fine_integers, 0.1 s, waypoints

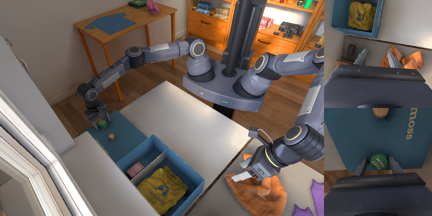R 632 -437 40, -2 1 -100, 97 -23 -2, 64. L 617 246 201, 16 -45 -88, -96 11 -24, 60. Base. Camera 977 216 814, -55 -41 -72, -54 84 -6
63226,-43732,3967,-24460,-19422,219,6426,61697,24565,20121,18627,-22112,6906,6029,0,0,0

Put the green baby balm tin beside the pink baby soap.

63243,-43650,4002,-24470,-19424,205,6416,61799,24571,20079,18624,-22108,6910,6029,1,-1,8
